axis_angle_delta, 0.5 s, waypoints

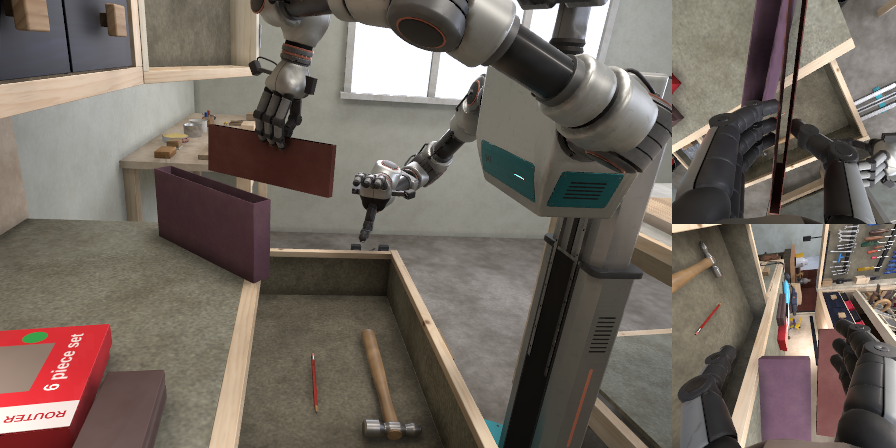R 412 -44 1005, 36 93 -10, 3 9 100, 114, tips 0 -67 144, 23 65 147, 0 65 147, -23 65 147. L 610 3 1167, 20 -1 -98, -56 -82 -10, 10, tips 0 14 144, 23 -13 146, 0 -14 146, -23 -14 146. Camera 585 941 1337, -10 -93 -35, -99 9 6

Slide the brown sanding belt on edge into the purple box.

right position: -10.1 1.9 -5.8; rotation: -0.82 0.31 0.47 5.6; gripper: 11.5; thumb: 0.0 -0.1 0.0; index: 0.0 0.0 0.0; middle: 0.0 0.0 0.0; ring: 0.0 0.0 0.0
left position: 10.3 -2.3 0.7; rotation: 0.41 -0.34 -0.84 9.9; gripper: 0.0; thumb: 0.0 -2.1 -1.1; index: 0.0 1.1 -0.5; middle: 0.0 1.2 -0.5; ring: 0.0 1.2 -0.5
